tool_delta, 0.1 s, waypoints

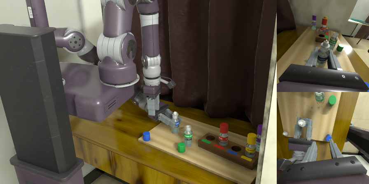R 26 620 1150, 0 100 0, -37 0 -93, 42. L 120 703 1178, 71 26 -65, -67 0 -74, 33. Base. Camera 770, -3 42 91, 100 6 0

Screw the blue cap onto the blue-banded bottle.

R480517523500500436500 L499500500500499500498 B500500500
